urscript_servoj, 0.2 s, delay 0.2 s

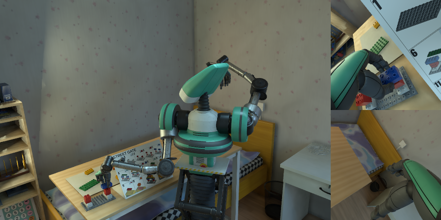R joints 124 17 -82 71 -96 94 -127, 528 -20 588, 0 0 -100, 100 0 0, 96, tips 15 -12 123, 21 106 124, 4 106 125, -13 107 122, -28 104 102. L joints -33 -14 109 104 65 -76 -47, -185 568 93, 1 -1 -100, -53 -85 0, 26, tips 16 -27 124, 24 -68 125, 6 -68 125, -10 -43 56, -22 -42 51. Torso joints 356. Base. Camera -1400 -326 971, 89 35 -27, 36 -93 -4
servoj([2.1579, 0.2998, -1.4389, 1.2379, -1.6839, 1.6452, -2.2142]) # right
rq_move(0) # right
set_thumb([0.015, -0.012, 0.123]) # right
set_index([0.021, 0.106, 0.124]) # right
set_middle([0.004, 0.106, 0.125]) # right
set_ring([-0.013, 0.107, 0.122]) # right
set_little([-0.028, 0.104, 0.102]) # right
servoj([-0.5774, -0.2401, 1.9034, 1.8151, 1.1419, -1.3336, -0.8253]) # left
rq_move(187) # left
set_thumb([0.016, -0.027, 0.124]) # left
set_index([0.024, -0.068, 0.125]) # left
set_middle([0.006, -0.068, 0.125]) # left
set_ring([-0.010, -0.043, 0.056]) # left
set_little([-0.022, -0.042, 0.051]) # left
set_torso([0.356])
set_base([0.000, 0.000, 0.0000])

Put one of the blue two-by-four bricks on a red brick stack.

servoj([2.1555, 0.3008, -1.4400, 1.2413, -1.6849, 1.6436, -2.2119]) # right
servoj([-0.5571, -0.2324, 1.9144, 1.8064, 1.1253, -1.3487, -0.8330]) # left
rq_move(226) # left
set_thumb([0.018, -0.054, 0.114]) # left
set_index([0.021, -0.053, 0.121]) # left
set_middle([0.006, -0.055, 0.120]) # left
set_little([-0.021, -0.041, 0.052]) # left
set_torso([0.358])
set_base([0.000, 0.000, -0.0001])
